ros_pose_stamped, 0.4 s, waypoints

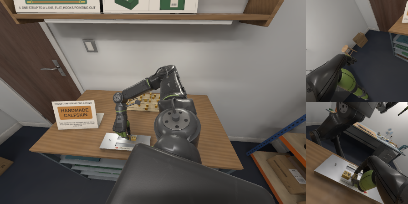R 287 -315 54, -24 11 -96, -25 95 17, 6, tips 15 31 124, 16 59 126, 7 45 62, -10 43 56, -22 42 51. L 350 351 384, 0 0 -100, -100 0 0, 96, tips 15 12 123, 21 -106 124, 4 -106 125, -13 -107 122, -28 -104 102. Base. Head -70 42. Camera 50 -79 598, 25 -70 -67, -94 -34 0
right_pose: {position: {x: 0.2870, y: -0.3148, z: 0.0545}, orientation: {x: 0.137, y: -0.982, z: -0.072, w: 0.111}}
right_gripper: {position: 0.0061}
right_thumb: {thumb_x: 0.0151, thumb_y: 0.0311, thumb_z: 0.1241}
right_index: {index_x: 0.0160, index_y: 0.0590, index_z: 0.1255}
right_middle: {middle_x: 0.0068, middle_y: 0.0454, middle_z: 0.0624}
right_ring: {ring_x: -0.0105, ring_y: 0.0430, ring_z: 0.0557}
right_little: {little_x: -0.0220, little_y: 0.0416, little_z: 0.0509}
left_pose: {position: {x: 0.3502, y: 0.3514, z: 0.3843}, orientation: {x: 0.707, y: -0.707, z: 0.000, w: 0.001}}
left_gripper: {position: 0.0960}
left_thumb: {thumb_x: 0.0151, thumb_y: 0.0120, thumb_z: 0.1231}
left_index: {index_x: 0.0211, index_y: -0.1057, index_z: 0.1242}
left_middle: {middle_x: 0.0040, middle_y: -0.1062, middle_z: 0.1253}
left_ring: {ring_x: -0.0125, ring_y: -0.1069, ring_z: 0.1215}
left_little: {little_x: -0.0281, little_y: -0.1044, little_z: 0.1022}
base: {forward: 0.0000, left: 0.0000, turn_left: 0.000}
head: {pan: -1.222, tilt: 0.738}

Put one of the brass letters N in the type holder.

right_pose: {position: {x: 0.2811, y: -0.3166, z: 0.0488}, orientation: {x: 0.134, y: -0.983, z: -0.070, w: 0.101}}
right_gripper: {position: 0.0000}
right_thumb: {thumb_x: 0.0161, thumb_y: 0.0426, thumb_z: 0.1208}
right_index: {index_x: 0.0178, index_y: 0.0468, index_z: 0.1215}
right_middle: {middle_x: 0.0068, middle_y: 0.0449, middle_z: 0.0626}
right_ring: {ring_x: -0.0102, ring_y: 0.0425, ring_z: 0.0558}
right_little: {little_x: -0.0215, little_y: 0.0416, little_z: 0.0509}
left_pose: {position: {x: 0.3501, y: 0.3514, z: 0.3843}, orientation: {x: 0.707, y: -0.707, z: 0.000, w: 0.001}}
base: {forward: -0.0001, left: 0.0000, turn_left: 0.000}
